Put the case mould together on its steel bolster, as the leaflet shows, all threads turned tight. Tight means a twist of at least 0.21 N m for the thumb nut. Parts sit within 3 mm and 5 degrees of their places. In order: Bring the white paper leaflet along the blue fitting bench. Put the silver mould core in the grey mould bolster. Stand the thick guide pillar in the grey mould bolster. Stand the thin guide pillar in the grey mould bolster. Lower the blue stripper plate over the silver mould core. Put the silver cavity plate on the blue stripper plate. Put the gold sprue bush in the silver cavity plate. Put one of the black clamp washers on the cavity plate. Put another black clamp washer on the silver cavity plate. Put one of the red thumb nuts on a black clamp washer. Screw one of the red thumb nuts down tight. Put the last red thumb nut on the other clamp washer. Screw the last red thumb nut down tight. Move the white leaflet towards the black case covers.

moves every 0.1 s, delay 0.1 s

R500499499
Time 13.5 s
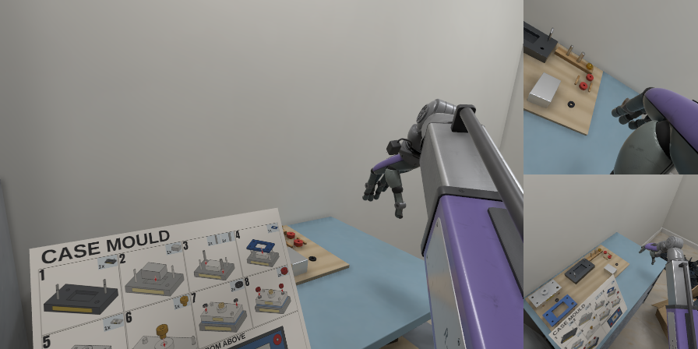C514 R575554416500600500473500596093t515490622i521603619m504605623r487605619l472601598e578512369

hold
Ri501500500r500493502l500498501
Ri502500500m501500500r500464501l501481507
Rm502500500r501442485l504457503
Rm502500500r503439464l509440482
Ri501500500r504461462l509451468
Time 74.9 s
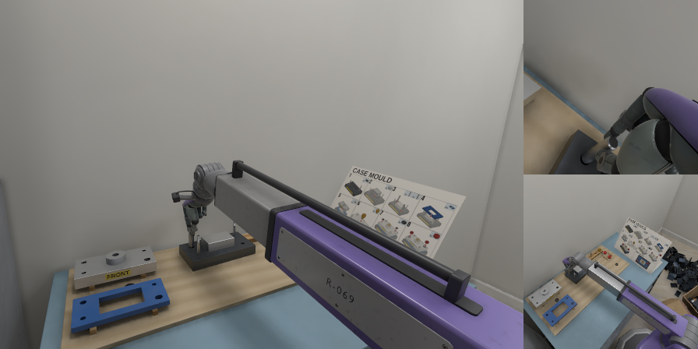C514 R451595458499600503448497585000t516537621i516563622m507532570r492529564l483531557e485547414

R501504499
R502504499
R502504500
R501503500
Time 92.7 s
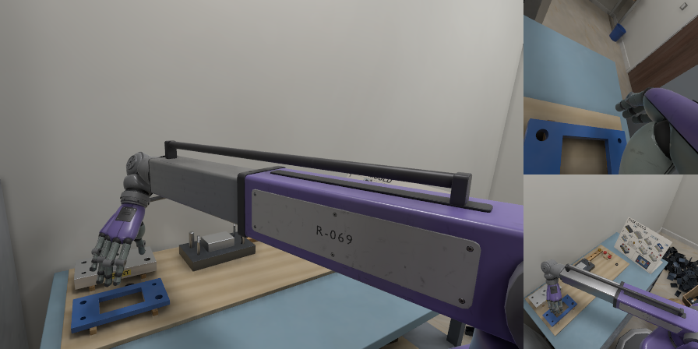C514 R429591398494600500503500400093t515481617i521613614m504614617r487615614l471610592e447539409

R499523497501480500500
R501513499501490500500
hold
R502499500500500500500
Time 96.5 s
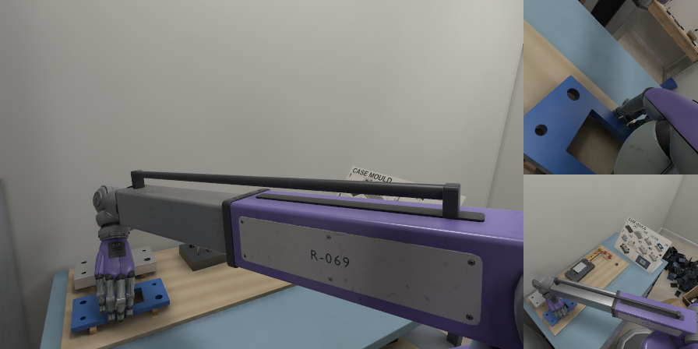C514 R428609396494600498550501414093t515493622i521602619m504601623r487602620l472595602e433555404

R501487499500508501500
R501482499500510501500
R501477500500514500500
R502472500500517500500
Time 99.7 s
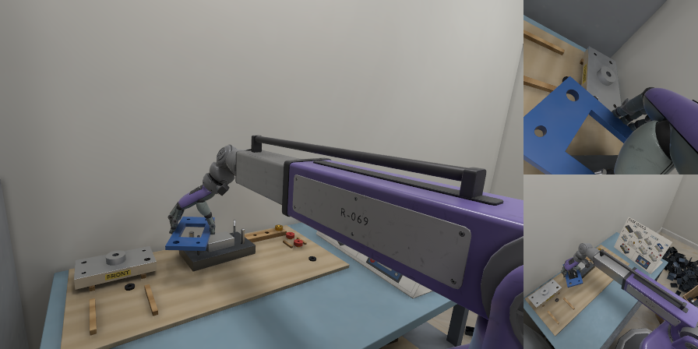C514 R456586442501600507400501500093t514493623i521602620m504601623r487602620l472595602e496535421

R510497514500519500500
R510498514501519500500
R510498514501518500500
R511497514501519500500
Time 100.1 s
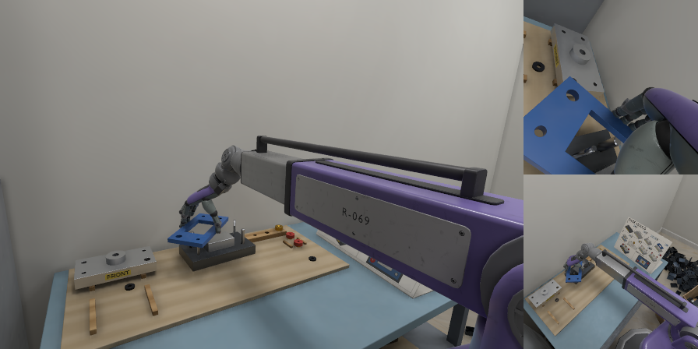C514 R460586448503600506404502528093t514493623i521602620m504601623r487602620l472595602e499535420

R511497514501519500500t500547497i500478504m501483501r501494501
R510497514501519500500
R510498514500519500500
R510498514500519500500m500482501r500492502
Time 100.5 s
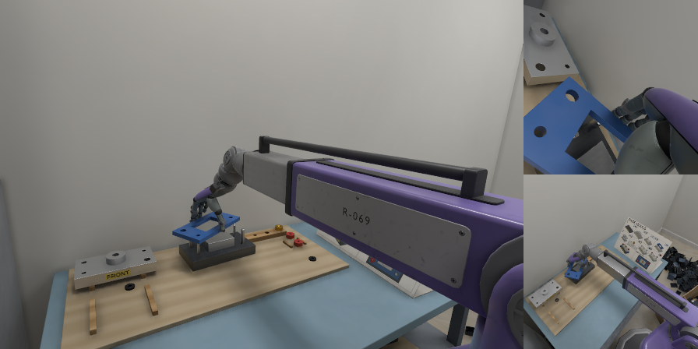C514 R464586455505600505415501553093t514493623i521602620m504602623r488602619l472595602e500535419

R511497514501519500500
R510497514501519500500
R509500511501519500500
R507503509501517500500
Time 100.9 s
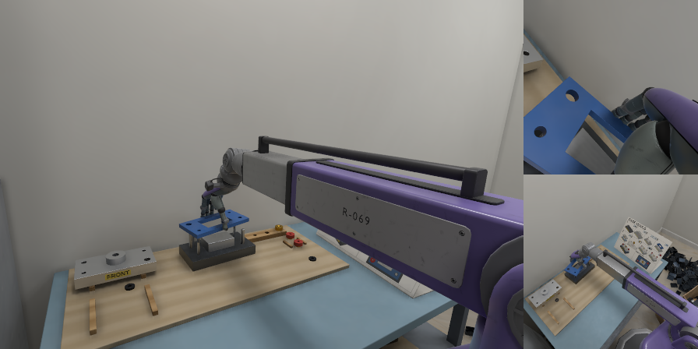C514 R468586461505600503433501575093t514493622i521602620m504601623r488602620l472595602e500535419

R504502504500511499500
R502499501500504499500t502546497i499478504r500493502
hold
hold
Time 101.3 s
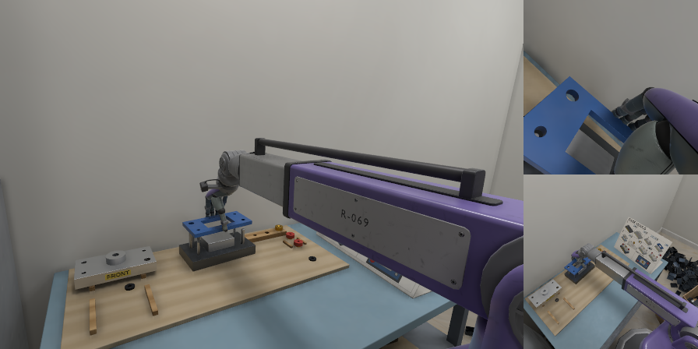C514 R470588463506600503444501583093t514492622i521602620m504601623r487602620l472595602e498536419

hold
R501498499
hold
hold
R502498499
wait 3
R501498499500500501500
R500500500499500501500
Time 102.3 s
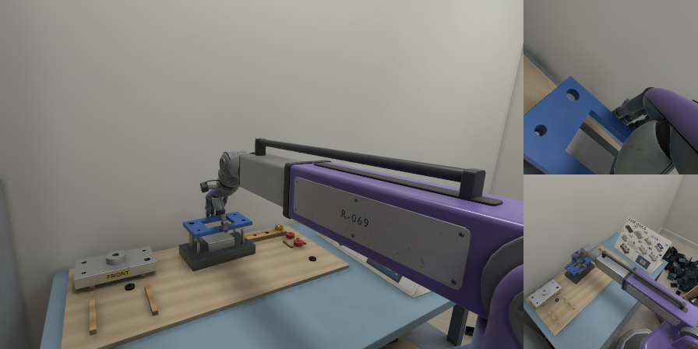C514 R470588463506600503444501583093t515492623i521602620m504601623r487602620l472595602e498536419

R500502500499500501500t500546497
R501503500
R501503499
R501502499
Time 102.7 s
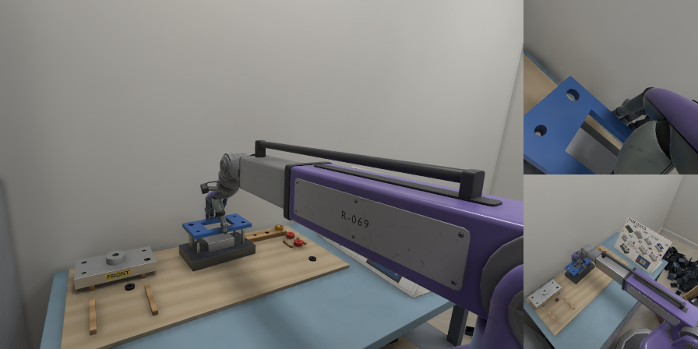C514 R469590463505600502444502583093t515492623i521602620m504601623r487602620l472595602e499538419

R501502499
R501503499
R501503500
R501503500
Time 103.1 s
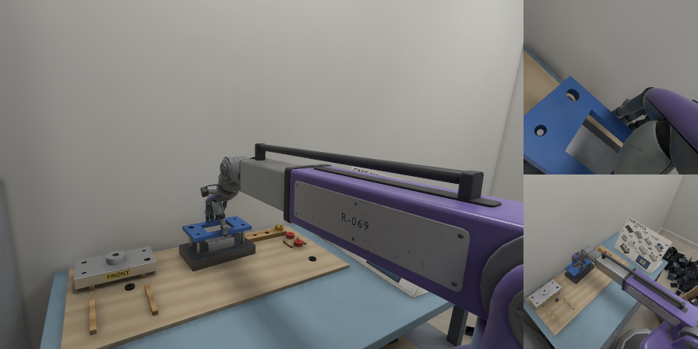C514 R469592463505600502444501583093t515492623i521602620m504601623r487602620l472595602e498540419

R502503499
R502504499
R501503499t499546497i500479504
R501503499
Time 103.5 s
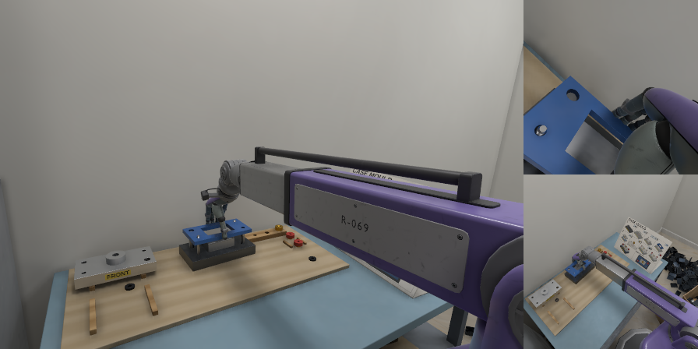C514 R470595463505600502444501583093t515492623i521602620m504601623r487602620l472595602e499542419

R501503499
R501503499
R501502499
R501503499
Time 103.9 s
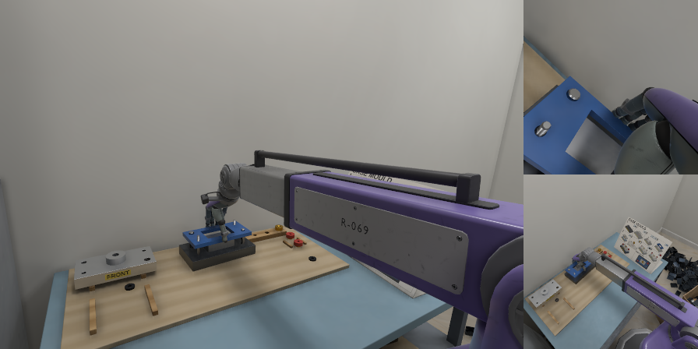C514 R469597463505600502444501583093t514492622i521602620m504601623r487602620l472595602e499544419

R501503500
R501503500
R501503499
R501503499
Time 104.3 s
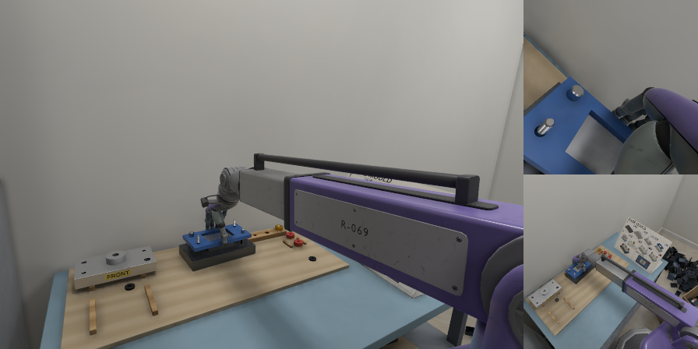C514 R469599463505600502444501583093t514492622i521602620m504601623r487602620l472595602e498546419

R501503499
R501503499
R501503499
R501503500
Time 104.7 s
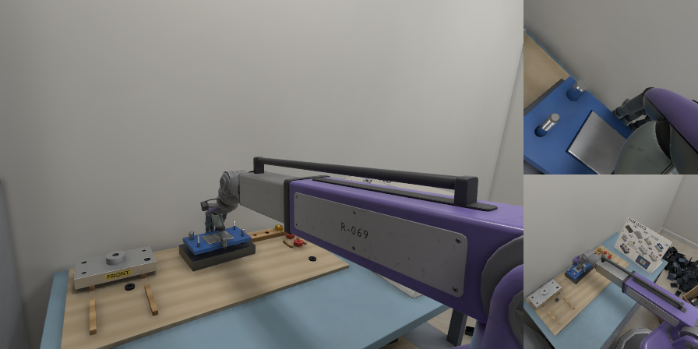C514 R469602463505600502444501583093t514492622i521602620m504601623r487602620l472595602e498548419

R502503500
R502503499
R501503499
R501503499
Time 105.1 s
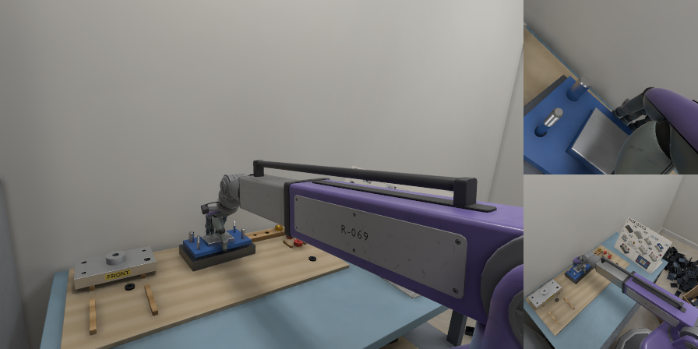C514 R470604463505600502444501583093t514492622i521602620m504601623r487602620l472595602e498550419

R501502499
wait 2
R501501500t500523502i500490503m500491501r500497501
Rt501500500i500501500m501500500r500499500
R501500500t500499500m500501500r500501500
R501499499l500501500
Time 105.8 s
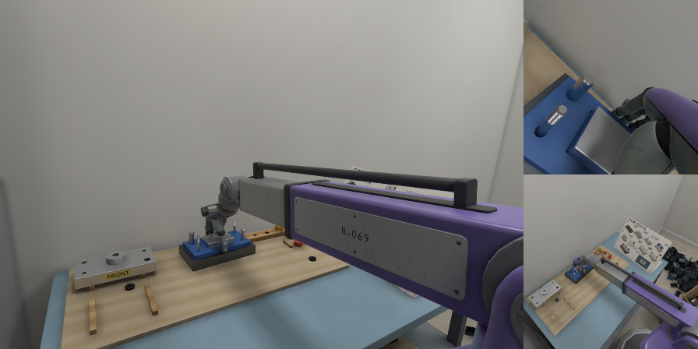C514 R469605463505600502444501583093t514491622i521602620m504601623r487602620l472595602e498551419

R501494499t500501500i500501500m500501500r500501500l500501499
R501488499t500500499m500502500r500502500l500502499
R501481500t500496497i500505497m500506498r500505498l500504498
R502474500t498492495i500510494m500509495r500507496l500509495
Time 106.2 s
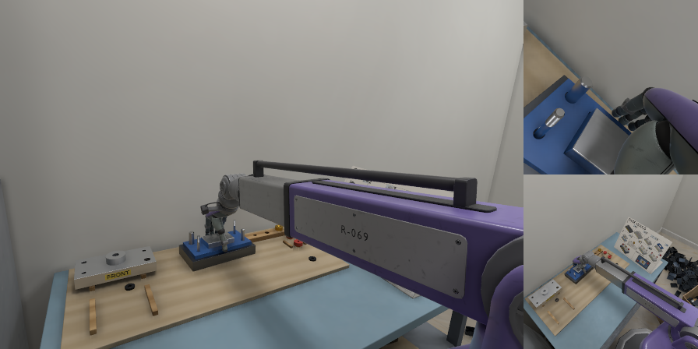C514 R469603463505600502444501583093t514490622i521604619m504603623r487604620l472596601e498549419

R502463500t498494497i500509495m500508496
R501458499t501497498r500506497
R501471499t502499500i500499499m500502499l500504497
R501488499l500504497
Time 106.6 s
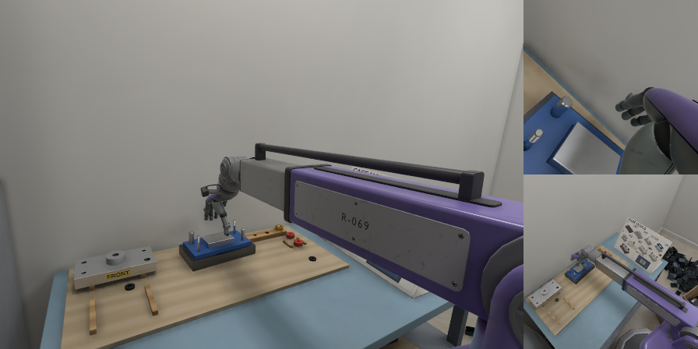C514 R469590463505600502444501583093t513483618i521613614m504612619r487611616l472605596e498538419

hold
hold
hold
Rt500501501i501498502m501499501r500493502l500499500
Rt500504502i502495503m501496502r500467504l500483509
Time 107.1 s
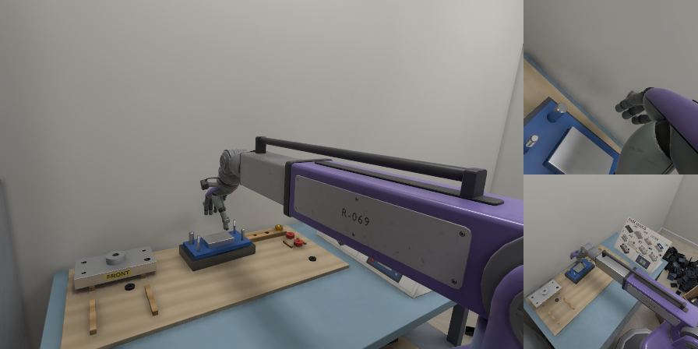C514 R469587463505600502444501583093t515482618i521611614m504613618r487614615l472609593e498535419

Rt500507504i502492505m502494504r501437491l504452508
Rt500507503i502494503m502493503r504430466l508434490
Rr505452464l509444471
Rl507471473
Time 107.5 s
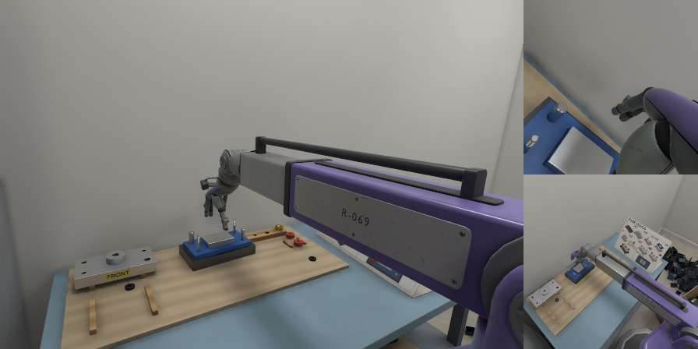C514 R469587463505600502444501583093t515488621i523604619m506607622r488552608l475563602e498535419

Rm500499501l503490482
Rr500498497l502497493
R491498494500494501500t500505500i500497501m500495500r500499494l501498495
R472498484499483501500t500508500i500494502m500491500
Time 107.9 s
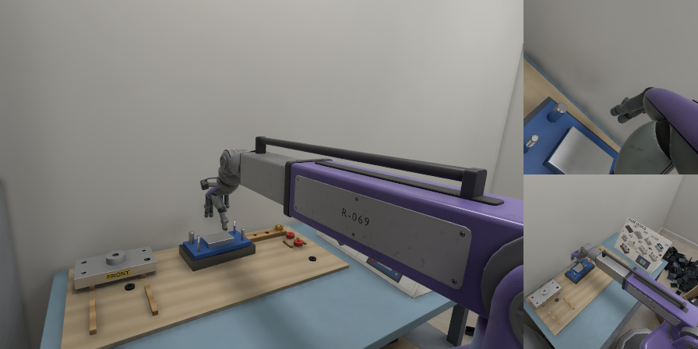C514 R469587463505600502444501583093t515491622i524604619m506605623r491532583l481533573e498535419

R458499477499475501500t500511500i500491503m500489500
R454499475499472501500t500511500i500490502m500489500
R453499474499472501500t500505500i500496501m500495500
R453498474499472501500t500504500i500497501m500496500
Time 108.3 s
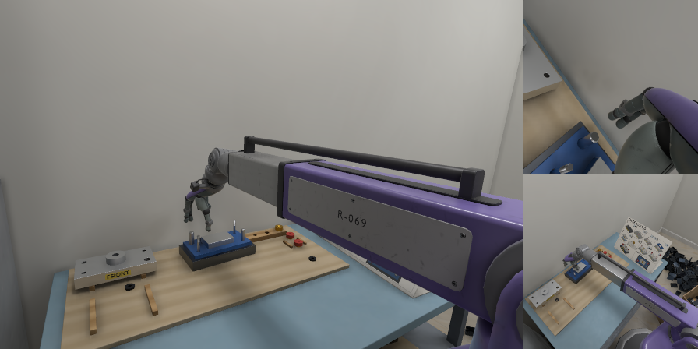C514 R454587455504600502421502562078t515502622i524595622m506593623r491532578l482532570e490535418

R453498474499472501500i500496501m500498500
R454498475498472501500t500506500i500492501m500496500r500499499
R454499475498472502500t500499500i499500500m500499500
R453499474498472502500t500499500i500499500m500499500
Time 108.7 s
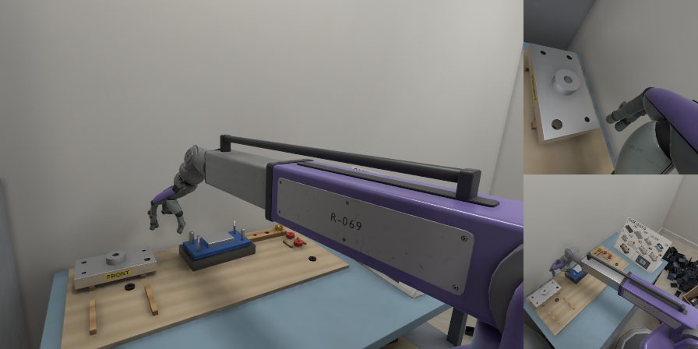C514 R434587444503600502403502526068t515506622i524589623m506589623r491532578l482532570e476535420

R453498474498472501500t500499500i500502500m500501500
R452498474499472501500
R461505479499474501500
R476515487498477501500
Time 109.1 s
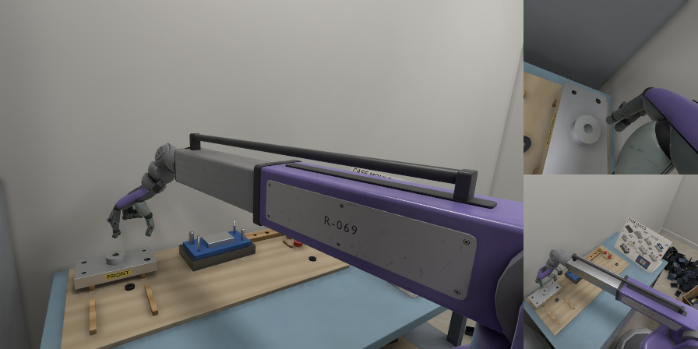C514 R414587434501600501401502485068t515506622i524589623m506589623r491531578l482532570e457535422

R489516493498483501500
R497509497499491501500
hold
hold
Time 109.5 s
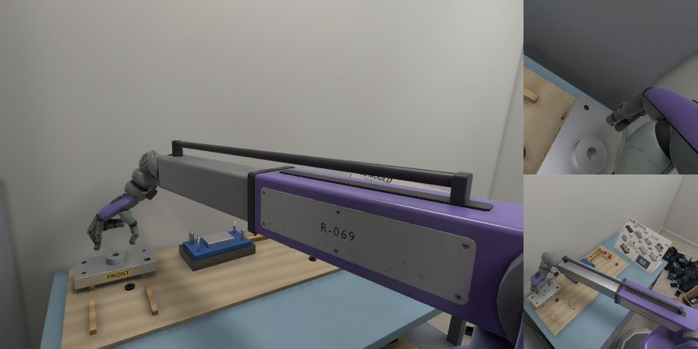C514 R407592430500600500408500462068t515506622i524589623m506589623r491531578l482532570e448540426

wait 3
R501498500
hold
hold
R502498500
hold
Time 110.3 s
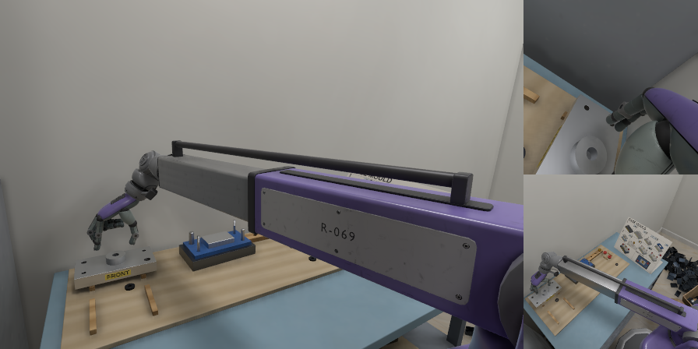C514 R407592430500600500408500462068t515506622i524589623m506589623r491531578l482532570e448540426

hold
R501507498t500501500m500498500
R501516497t500505500i500497500m500495500
R501519498
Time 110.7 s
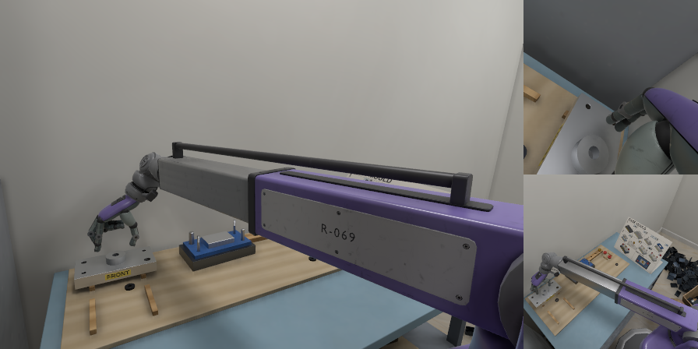C514 R407594430500600500408500462067t515507622i524589623m506588623r491531578l482532570e449541426

R501516499i500496500m500495500
R501511499t500502500i500495500m500495500
R502508499i500494500m500495500
R502504499t500502500i500495500m500495500
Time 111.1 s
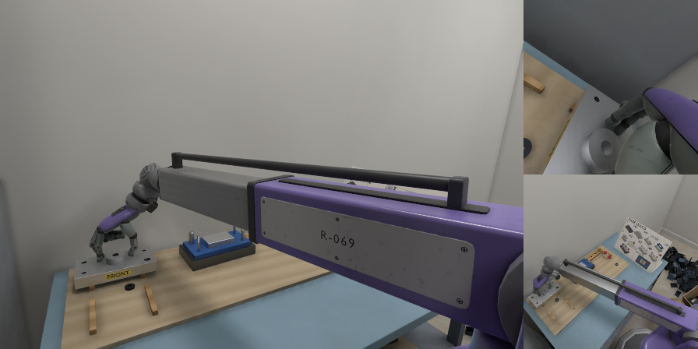C514 R407601430500600500408500462056t515512622i524584623m506582623r491531578l482532570e449548426

Rt500503500i500495500m500495500
Rt500503500i500495500m500495500
Rt500503500i500495500m500495500
Rt500503500i500495500m500495500
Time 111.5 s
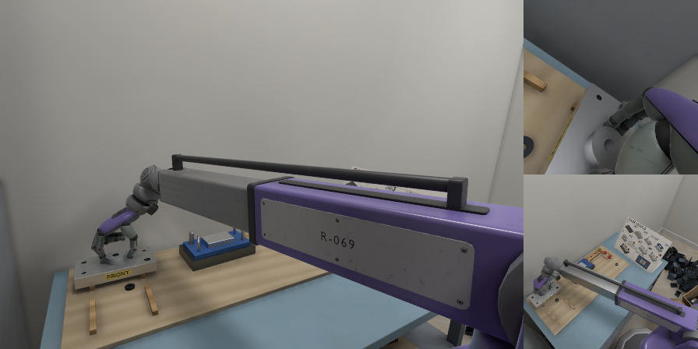C514 R407602430500600500408500462047t515515622i524577623m506576623r491531578l482532570e449549426

Rt500503500i500495500m500500499
Rt500504500i500501500m500501500
Rt500504500i500501500
Rt500505500
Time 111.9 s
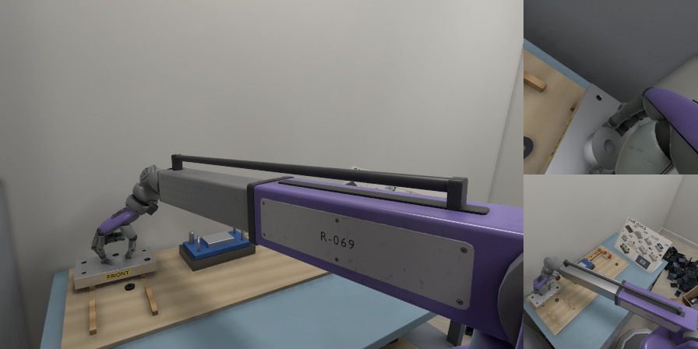C514 R407602430500600500408500462043t515518622i524576623m506576623r491531578l482532570e449549426

Rt499500500i500499500m500499500
Rt501515496i499490499m500491497r500500498l501500499
Rt503531489i498482497m499482494r500499496l502499497
Rt504541482i498476495m499477492l502499496
Rr500499496l502499496
Rt504541482i497477495m500477492r500499496l502499496
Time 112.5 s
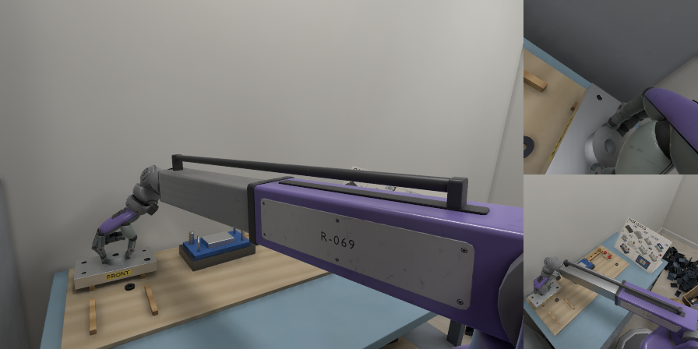C514 R407602430500600500408500462037t516522622i524574623m506574622r492530575l483531567e449549426

R501496500r500499496l501499496
R501493500t504541481r500499496l501499496
R501488499i497477494r500499496
R502482499r500499496l501500498
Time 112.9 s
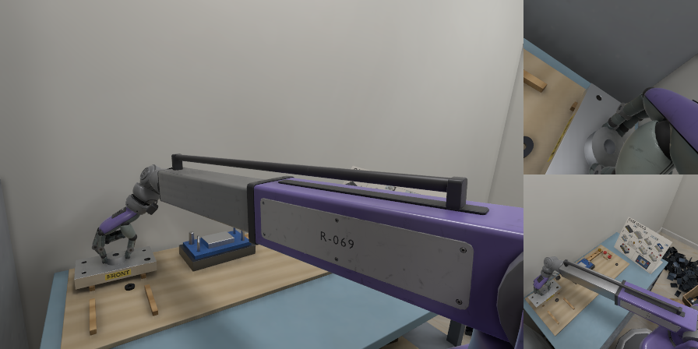C514 R407602430500600500408500462037t516521622i524574623m506574623r492529571l484530561e449549426

R505477498500503501500
R508471499500507501500r500499496l500501499
R510472499500512500500
R512477498500516500500
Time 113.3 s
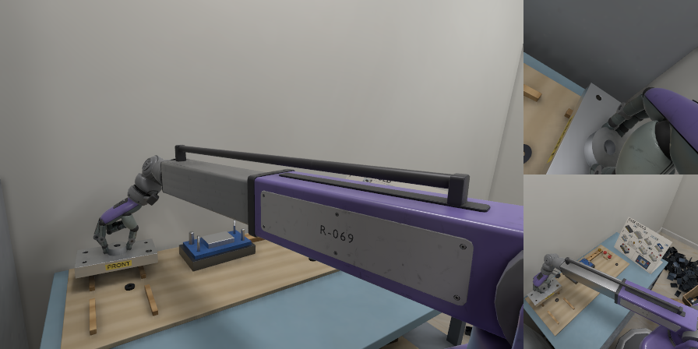C514 R409593430500600500405500468037t515521622i524573623m507574623r492528568l484530559e451543424

R514481498500519500500t505542480r500500497l500501499
R514481498501520500500
R515482498501520500500
R515482498500519500500
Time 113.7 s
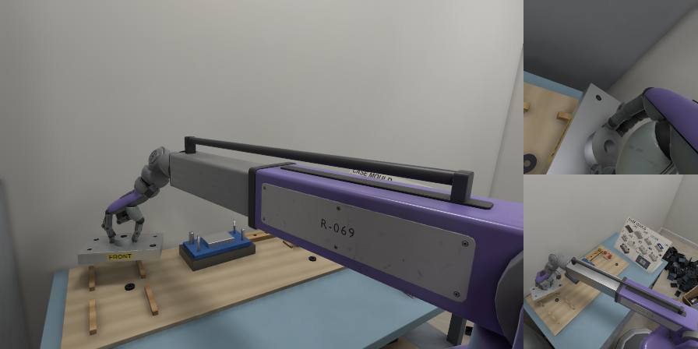C514 R414587429500600500400500495037t515521622i524573623m507574623r492528566l483531557e458536417

R516482498500519500500r500501498l501500500
R515482498501519500500
R516483499501519500500
R516485500500519500500
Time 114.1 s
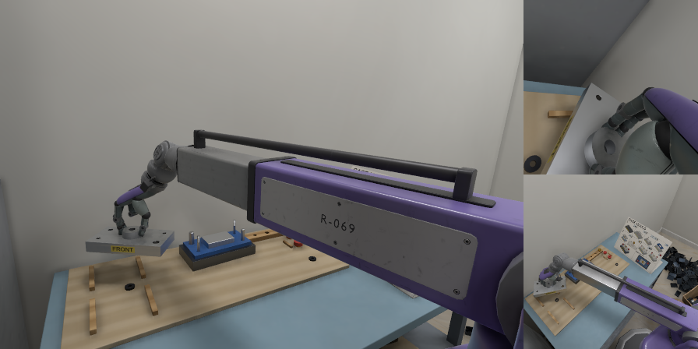C514 R420582429500600500403500523037t515521622i524573623m507574623r492528565l483531557e465532409

R516487501500519500500
R516488503500520500500
R515490504501519500500
R515492505501519500500
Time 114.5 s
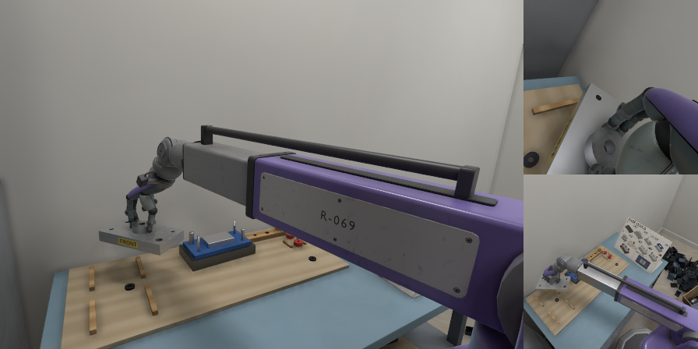C514 R426579430500600499413500550037t515521622i524573623m507574623r492529565l483531557e470529402

R515493506500519500500
R516494507500520500500
R516495507501519500500
R516496507501519499500
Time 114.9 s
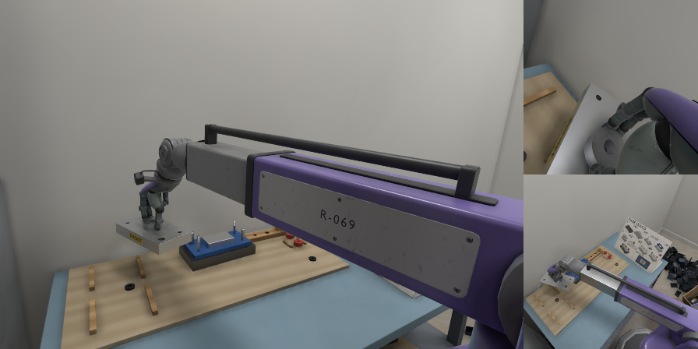C514 R433578433499600499431500572037t515521622i524573623m507574623r492529565l483531557e473528398

R516496508500519499500
R516495508500519500500
R516495507501519500500
R516495507501520499500
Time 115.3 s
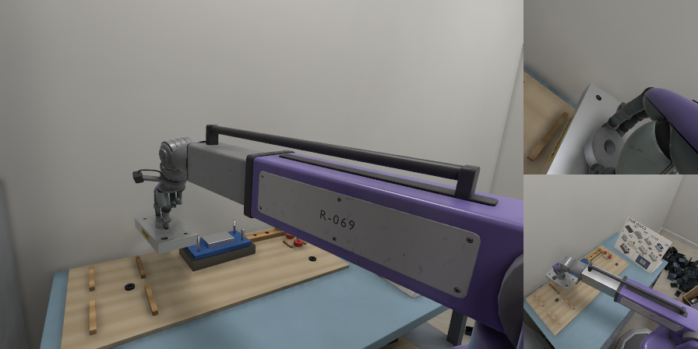C514 R439578437499600499453500588037t515521622i524573623m507574623r492529565l483531557e474528396

R516496508500520499500
R516496508500519499500
R517496508500519500500
R516495508500519500500
